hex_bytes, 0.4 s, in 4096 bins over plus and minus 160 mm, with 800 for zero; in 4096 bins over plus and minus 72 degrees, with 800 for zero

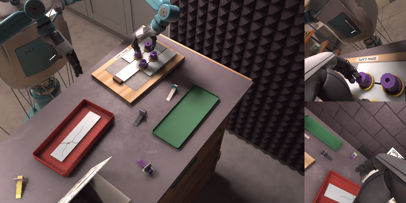R -333 881 872, 0 100 0, 69 0 -72, 96, tips 15 -12 123, 21 106 124, 4 106 125. L -66 1042 1118, 0 100 1, 100 0 6, 46, tips 16 -17 124, 23 -78 125, 7 -77 125. Base. Camera 1130, -3 79 62, 100 3 0

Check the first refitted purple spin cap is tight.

80080080080080080000080080080080080080080080080069B7998067F780136B86B800800800800800800800800800800800800
